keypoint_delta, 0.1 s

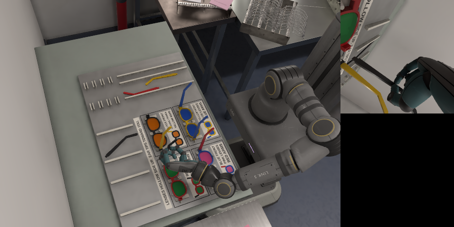R 74 952 461, -38 9 92, -92 -7 -38, 0, tips 15 31 90, 16 47 92, 6 37 54. Base. Camera 1088, 7 85 52, 100 -9 0

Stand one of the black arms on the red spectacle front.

R500504500504501502496500499t501506497i501494497m500500500 B500500500
